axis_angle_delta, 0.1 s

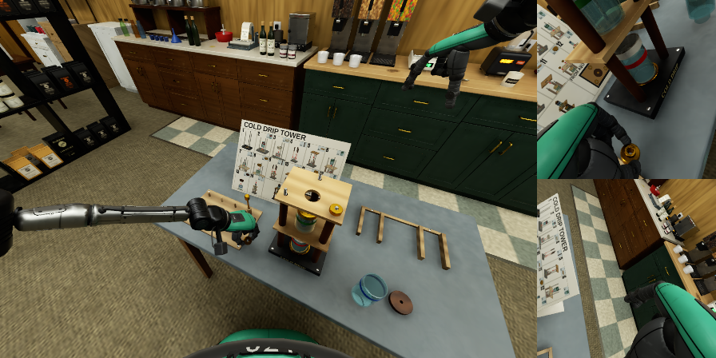R 558 -369 1209, 3 -12 -99, 95 32 -1, 95, tips 15 -9 124, 24 102 126, 6 102 126, -10 40 66, -21 39 60. L 403 70 793, -4 -2 -100, -48 88 0, 11, tips 15 -29 124, 15 -65 125, 6 -45 63, -10 -43 57, -22 -42 51. Base. Head 0 43. Camera 103 0 1389, 70 0 -72, 0 -100 0

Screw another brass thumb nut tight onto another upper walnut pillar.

right position: 0.0 0.0 0.0; gripper: 9.6; thumb: 0.0 0.0 0.0; index: 0.0 0.0 -0.1; middle: 0.0 0.0 0.0; ring: 0.0 0.1 -0.1; little: 0.0 0.0 0.0
left position: 0.2 0.6 0.2; rotation: 0.49 -0.87 0.05 9.2; gripper: 0.0; thumb: 0.1 -1.0 -0.3; index: 0.1 1.1 -0.3; middle: 0.0 0.0 0.0; ring: 0.0 0.0 0.0; little: 0.0 0.0 0.0
base: 0.0 0.0 0.0
head: -0.2 -0.1
